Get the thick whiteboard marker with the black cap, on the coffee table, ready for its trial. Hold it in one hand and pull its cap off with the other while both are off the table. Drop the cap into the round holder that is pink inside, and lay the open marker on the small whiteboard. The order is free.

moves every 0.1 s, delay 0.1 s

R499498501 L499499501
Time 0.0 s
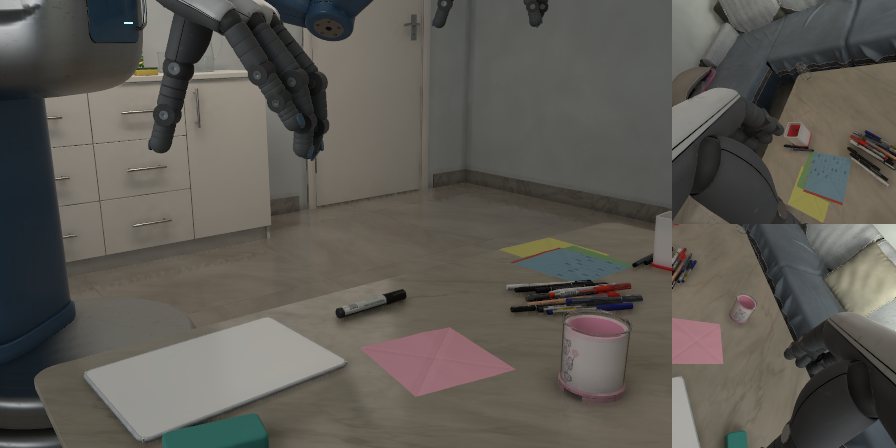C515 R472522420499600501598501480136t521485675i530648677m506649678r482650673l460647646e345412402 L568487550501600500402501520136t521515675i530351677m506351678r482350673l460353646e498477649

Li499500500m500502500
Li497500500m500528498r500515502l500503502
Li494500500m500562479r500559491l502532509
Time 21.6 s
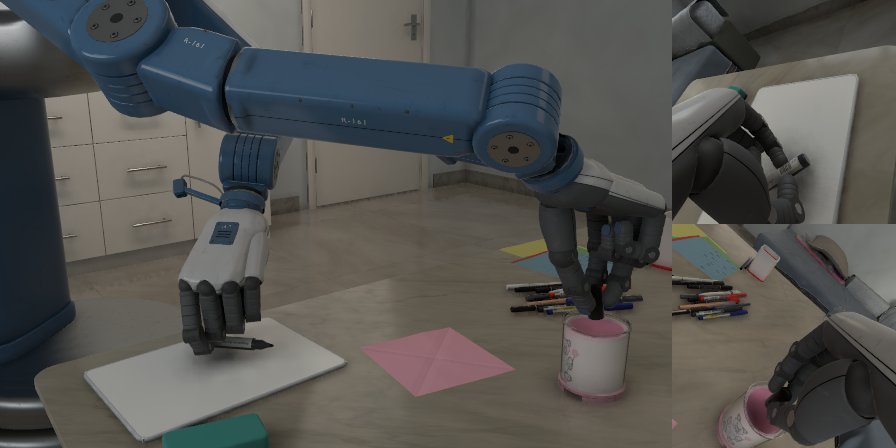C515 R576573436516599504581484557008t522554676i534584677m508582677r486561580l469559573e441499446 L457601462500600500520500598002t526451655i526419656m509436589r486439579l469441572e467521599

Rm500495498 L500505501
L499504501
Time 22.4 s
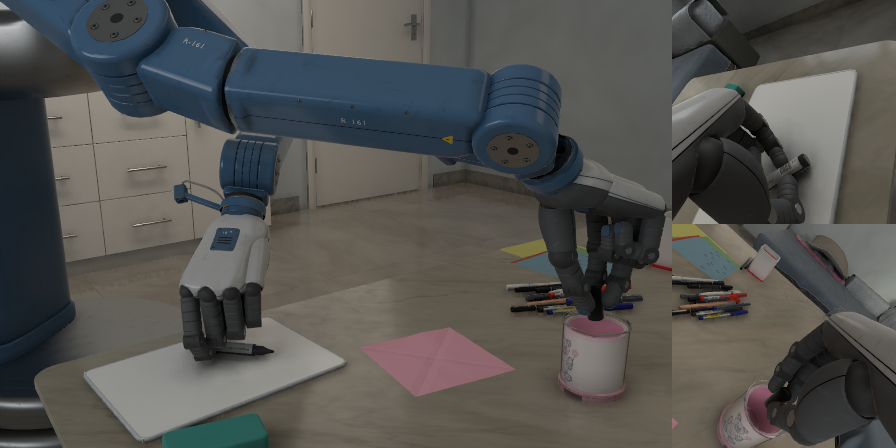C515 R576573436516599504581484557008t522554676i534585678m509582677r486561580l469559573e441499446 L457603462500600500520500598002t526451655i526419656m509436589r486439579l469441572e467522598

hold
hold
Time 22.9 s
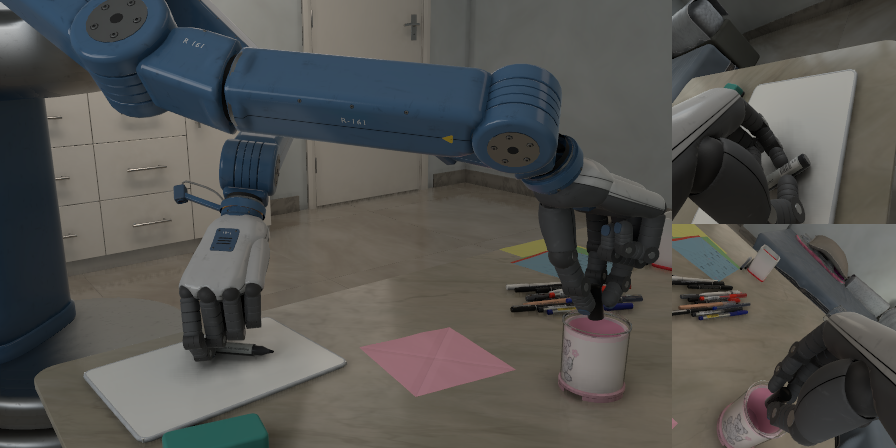C515 R576573436516599504581484557008t522554676i534585678m509582677r486561580l469559573e441499446 L457603462500600500520500598002t526451655i526419657m509436589r486439579l469441572e467522598

hold
Rt500499500i500501500m500501500 Lt500501499i500499499
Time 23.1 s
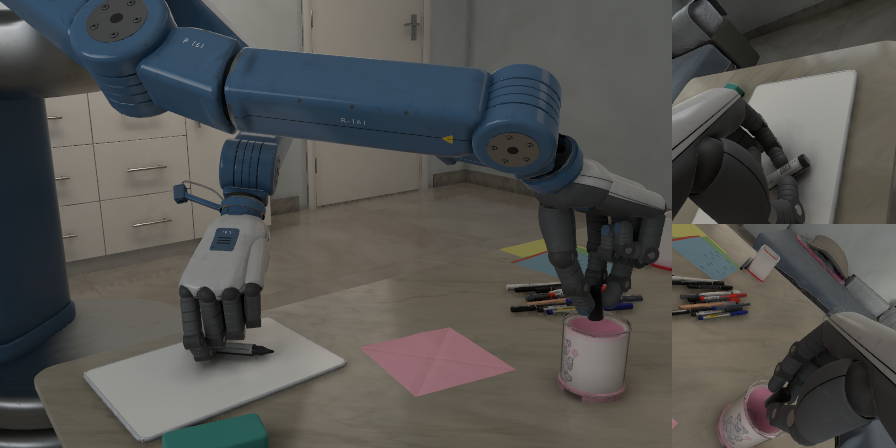C515 R576573436516599504581484557010t522553676i534585678m509583677r486561580l469559573e441499446 L457603462500600500520500598004t526452655i526418657m509436589r486439579l469441572e467522598

Ri500501500m500501500 Lt500501500
Rt500496500i500505500m500505500 Lt501505500i500496500
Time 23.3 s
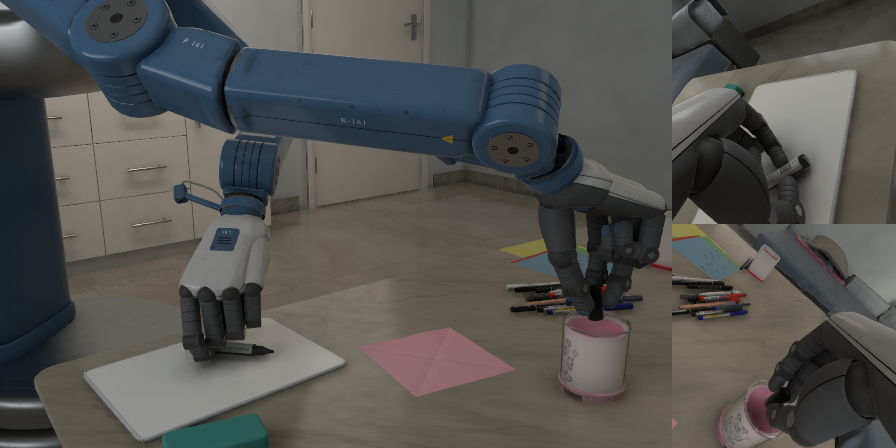C515 R576573436516599504581484557011t522552676i534586678m509584677r486561580l469559573e441499446 L457603462500600500520500598005t526453655i526418657m509436589r486439579l469441572e467522598

Rt500491500i500508500m500508500r500499502l501497504 Lt500509501i499490500m500502507r500502506l501503504
Rr500497509l500498504 Lt499507500i499491500m500501508r500502505l500502504
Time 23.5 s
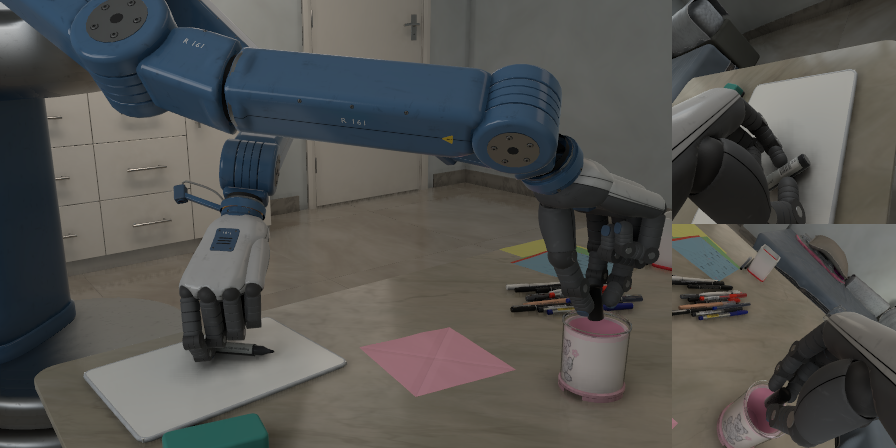C515 R576573436516599504581484557014t521551676i534587678m509585677r486561580l469559573e441499446 L457603462500600500520500598007t526454655i526417656m509436589r486439579l469441572e467522598

Ri500502500m500503500r500498506l501497508 Lt499502500i499495500m500501508r500503510l501503508
Rt500497500i500498500r500499504 Lt499498499m500500509
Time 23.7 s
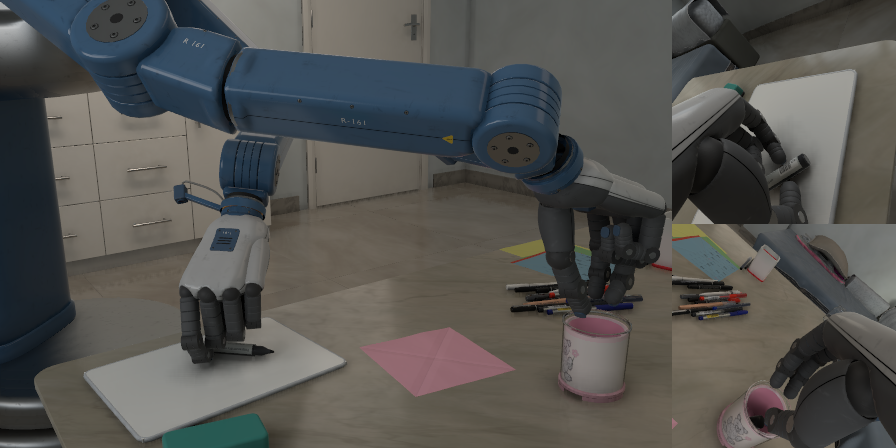C515 R576573436516599504581484557026t521545676i534593678m509591677r486559583l469557575e441499446 L457603462500600500520500598016t526460655i525409656m509438595r486441584l469443576e467522598

Rm500499500r500500503l501500504 Lm500500508r500500505l501501503
R498495502t500499501m500500501l500500502 L499496501r500500503l501500502
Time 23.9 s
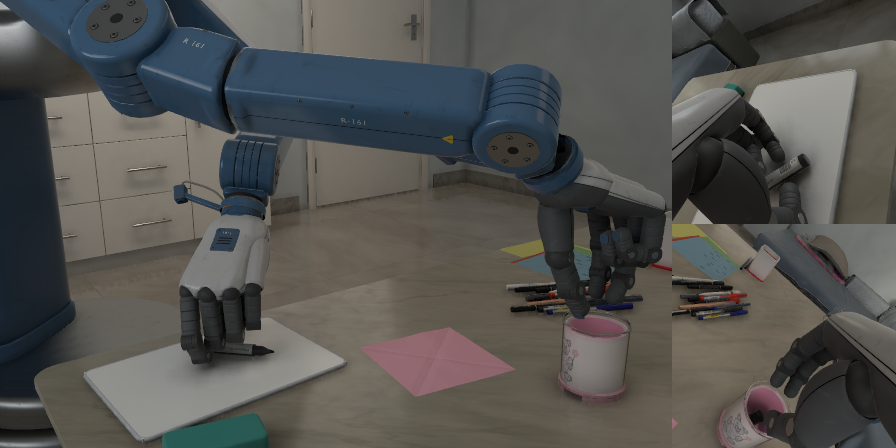C515 R576573436516599504581484557028t521543676i534593678m509592677r486558587l469556580e441499446 L457603462500600500520500598015t525460655i525408656m509438599r486443589l469444580e467522598

R497489502r500500503l500500503 L499490502m499500503r500500503l501500503
R495481502t500498500i500502500m500502500r500500503 L499481504t499502500i499498500
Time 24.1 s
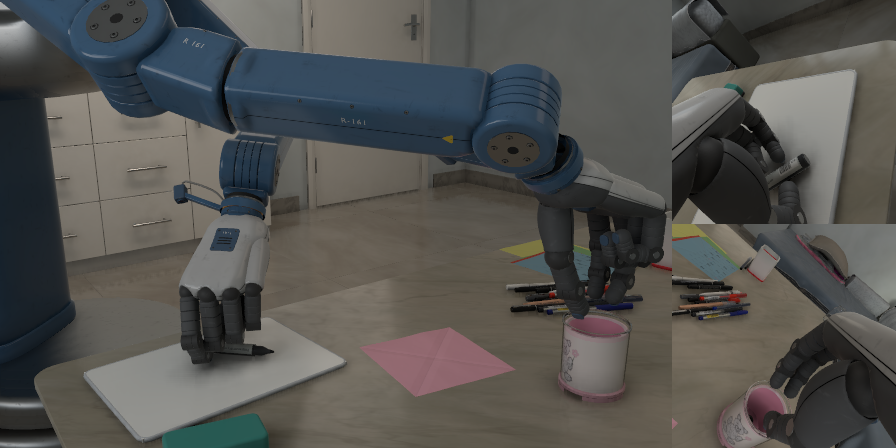C515 R576573436516599504581484557028t521542676i534591678m509591677r486558589l469556581e441499446 L457603462500600500520500598014t525459654i525408656m509438604r486442591l469444581e467522598

R490473502t500498500r500500503l501500502 L499472508r500500502l500500502
R482470504t500497500i500503500m500503500r500500503 L497465514t499503500i499497500l500500501
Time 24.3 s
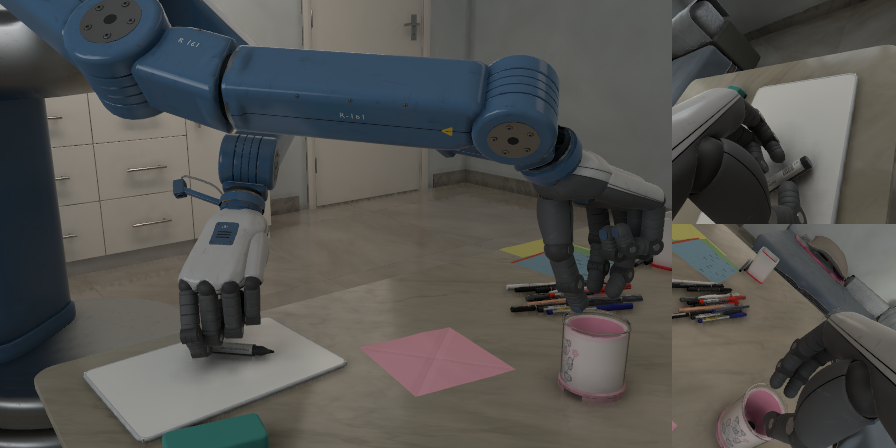C515 R575570436516599504581484557029t521542677i534592678m509592678r486558590l469556583e439499444 L457600462500600500520500598014t525459654i525408656m509438605r486442593l470445583e468521600

R472470506t500497500i500502500r500499502l501500501 L496461522
R465473508t500497500i500503500m500503500 L494462529t500502500i500498500
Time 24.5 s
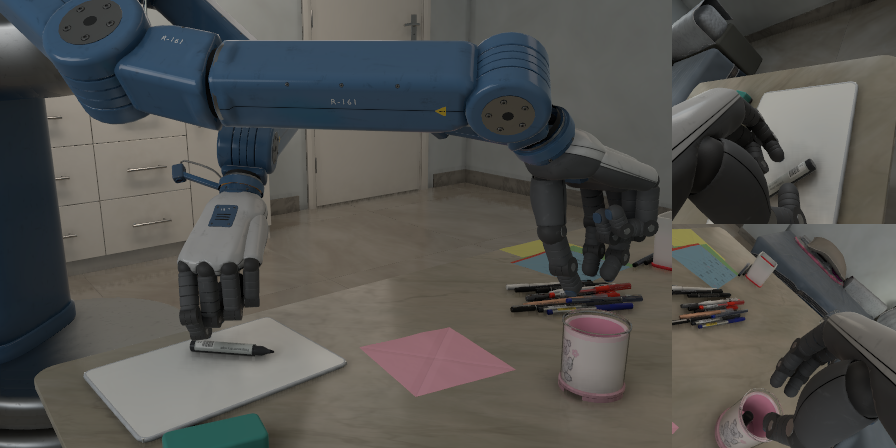C515 R572564437516599504581485557032t521540677i534593678m509593678r486558592l470556584e434500440 L457593464501600499520501598017t524461654i524406657m508438605r486442594l469445584e470520603

R460477509t500497500i500503500m500503500 L493464533501500501500t500503501i500497500e517489527
R461480509501500500500 L493466533i500498500
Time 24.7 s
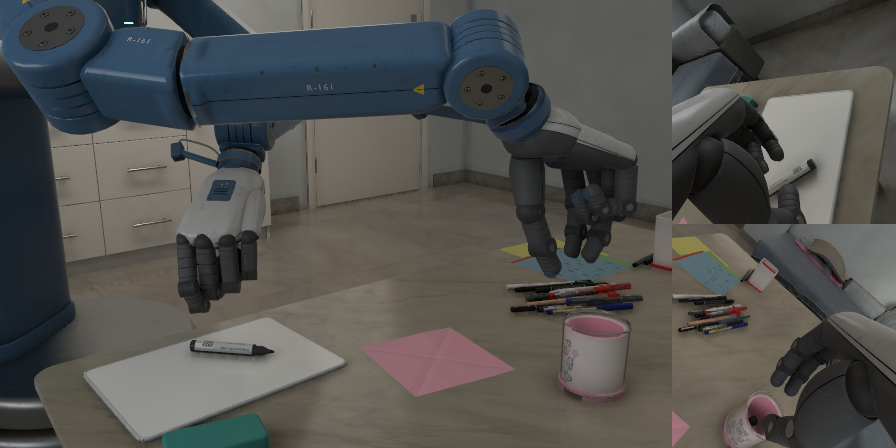C515 R566559438517599503581485557035t521538677i534595678m509595678r486557593l470556584e425502433 L456585470501600499520501598019t524462654i524405657m508438605r486442594l469445584e474519608

R464482508t500496500i500503500m500503500e468500478 L495469530t500504500i500497500
R471485507 L495475524
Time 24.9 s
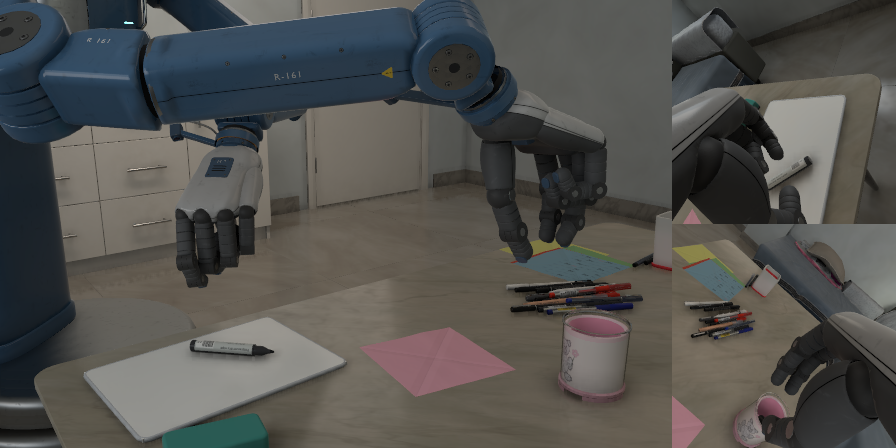C515 R558555440517598503581484557039t521537677i534597678m509597678r486557593l470556585e416504428 L454578476501600499520501598022t524464655i524403657m508438605r486442594l470445584e477516615

R479488505 L497481517
R488492504 L498488510
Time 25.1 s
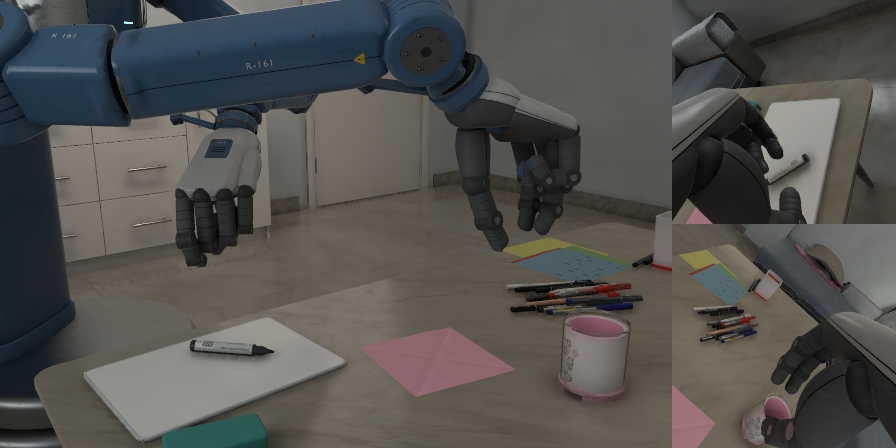C515 R552552442517598503581484557042t521535677i534598678m509598678r486557593l470556585e410503423 L454573481501600498520501598025t524466655i524401657m508438605r486442594l470445584e479515619

R495496502 L499494505
hold
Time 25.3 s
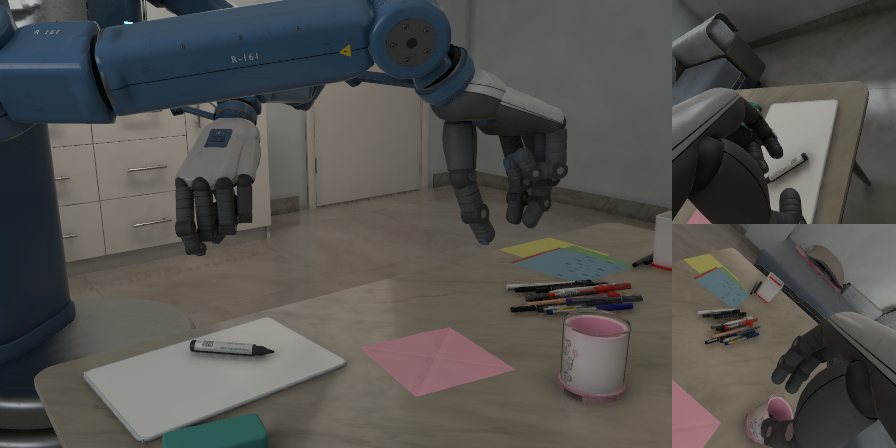C515 R549550443517598504581484557044t521534677i534599678m509599678r486557593l470556585e407503422 L453571484500600499520501598025t524466654i524401657m508438605r486442594l470445584e480514621

hold
hold
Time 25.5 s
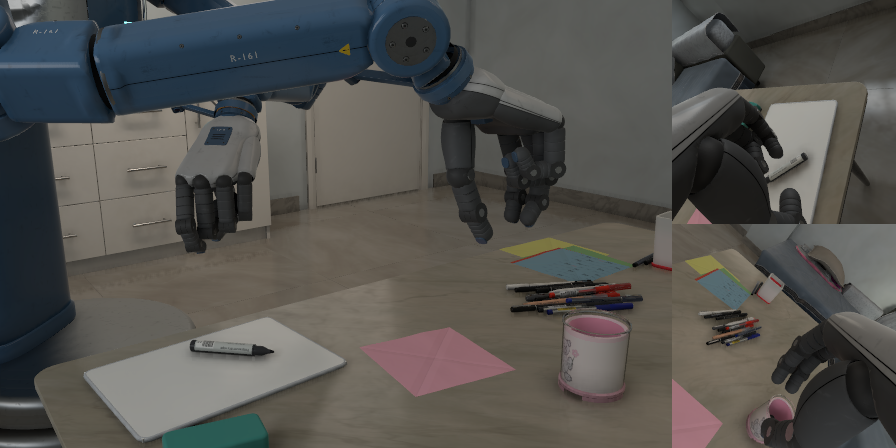C515 R549551443517599504581484557044t521534677i534599678m509599678r486557593l470556585e407503422 L453570484500600499520501598025t524466654i524401657m508438605r486442594l470445584e480514621

hold
hold
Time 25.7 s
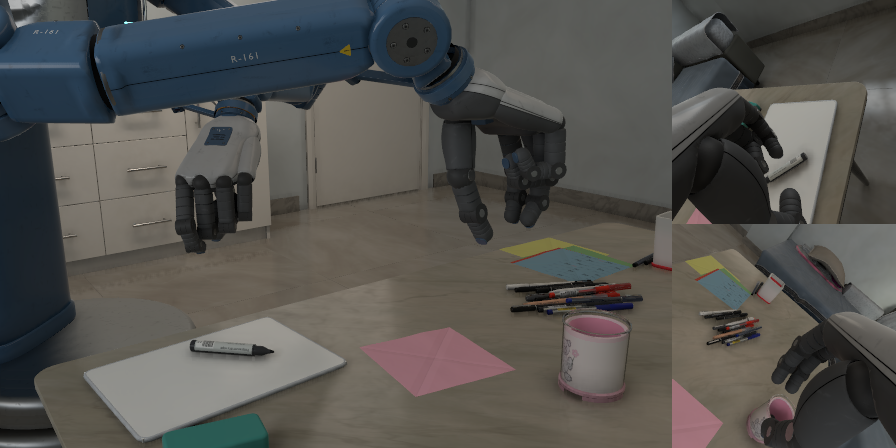C515 R549551442516599504581484557044t521534677i534599678m509599678r486557593l470556585e408503422 L453570484500600500520500598025t524466654i524401657m508438605r486442594l470445584e480514621

R499498501
hold
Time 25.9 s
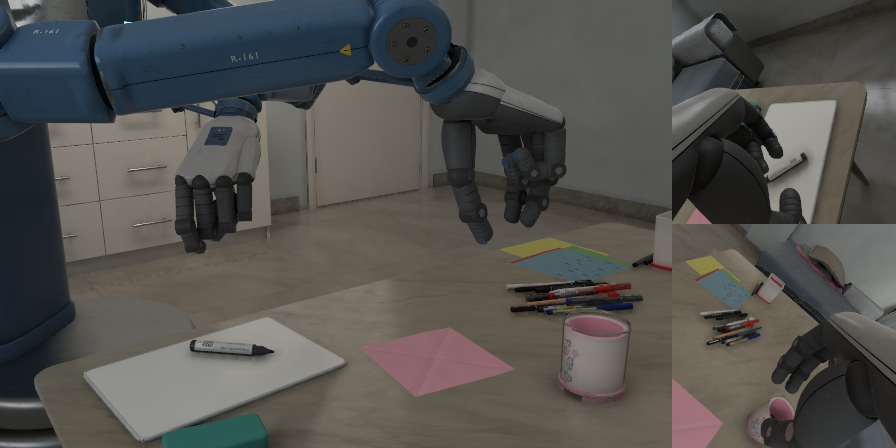C515 R549550443516599504581484557044t521534677i534599678m509599678r486557593l470556585e408503422 L453570484500600500520500598025t524466654i524401657m508438605r486442594l470445584e480514621

hold
hold
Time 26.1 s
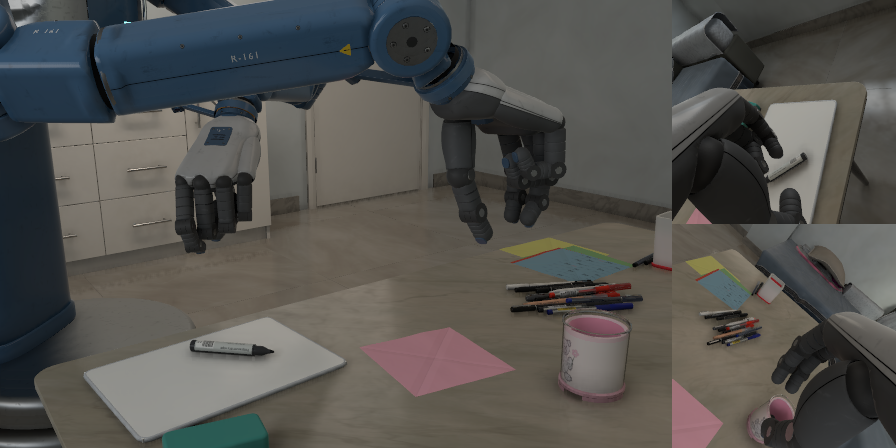C515 R549550443516599504581484557044t521534677i534599678m509599678r486557593l470556585e408503422 L453570484500600500520500598025t524466654i524401657m508438605r486442594l470445584e480514621

hold
hold
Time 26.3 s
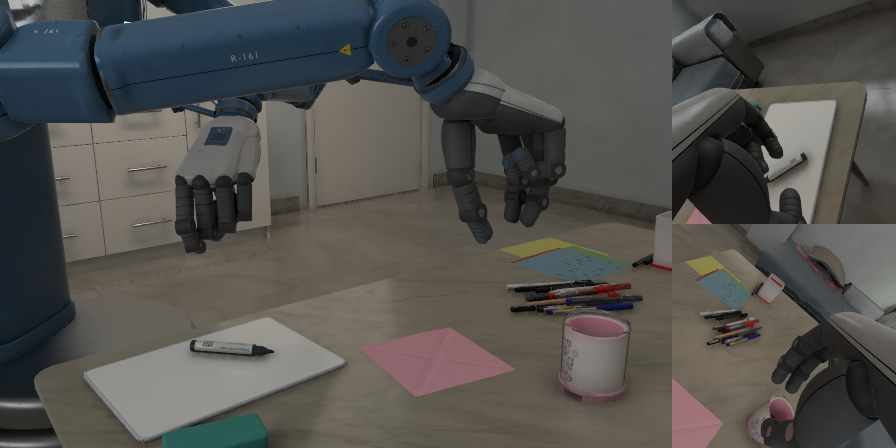C515 R549550443516599504581484557044t521534677i534599678m509599678r486557593l470556585e408503422 L453570484500600500520500598025t524466654i524401657m508438605r486442594l470445584e480514621

done
